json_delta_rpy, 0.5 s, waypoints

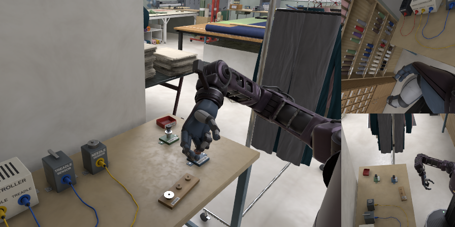R 340 -30 390, -65 75 -14, 58 37 -73, 44, tips 13 11 104, 20 68 105, 5 68 105, -9 34 55, -18 33 50. Base. Camera 192 385 667, 43 -79 -44, -87 -49 2

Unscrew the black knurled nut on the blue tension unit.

{"arm": {"position": {"x": 43.7, "y": 7.2, "z": -98.5}, "rotation": {"roll": -30.1, "pitch": -12.2, "yaw": -11.3}, "thumb": {"thumb_x": 0.1, "thumb_y": -0.2, "thumb_z": 0.0}, "index": {"index_x": 0.0, "index_y": 0.6, "index_z": 0.0}, "middle": {"middle_x": 0.0, "middle_y": -0.7, "middle_z": 0.1}, "ring": {"ring_x": -0.1, "ring_y": 0.1, "ring_z": -0.2}, "little": {"little_x": 0.7, "little_y": 0.0, "little_z": 0.1}}}
